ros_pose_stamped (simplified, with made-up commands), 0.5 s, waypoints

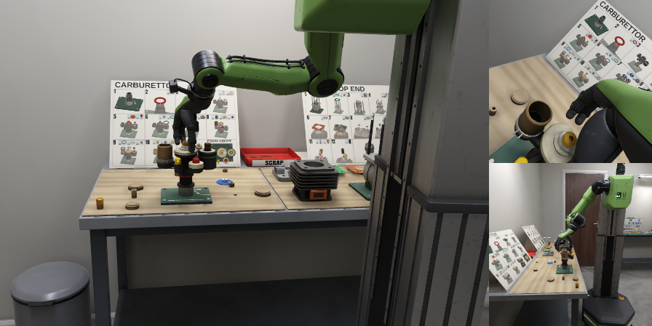R 345 -395 147, 0 0 -100, 43 -90 0, 68, tips 15 5 124, 24 88 125, 6 88 126, -10 40 66. Base. Camera 220 719 414, -2 -96 -27, -100 1 4
pose: {position: {x: 0.3450, y: -0.3945, z: 0.1466}, orientation: {x: 0.975, y: 0.223, z: -0.001, w: 0.002}}
gripper: {position: 0.0678}
thumb: {thumb_x: 0.0151, thumb_y: 0.0055, thumb_z: 0.1245}
index: {index_x: 0.0238, index_y: 0.0882, index_z: 0.1254}
middle: {middle_x: 0.0064, middle_y: 0.0883, middle_z: 0.1255}
ring: {ring_x: -0.0098, ring_y: 0.0404, ring_z: 0.0657}
base: {forward: 0.0000, left: 0.0000, turn_left: 0.000}

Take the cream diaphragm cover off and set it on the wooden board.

pose: {position: {x: 0.3450, y: -0.3945, z: 0.1306}, orientation: {x: 0.975, y: 0.223, z: -0.001, w: -0.008}}
gripper: {position: 0.0681}
thumb: {thumb_x: 0.0154, thumb_y: 0.0050, thumb_z: 0.1244}
index: {index_x: 0.0241, index_y: 0.0880, index_z: 0.1253}
middle: {middle_x: 0.0064, middle_y: 0.0885, middle_z: 0.1256}
ring: {ring_x: -0.0099, ring_y: 0.0404, ring_z: 0.0658}
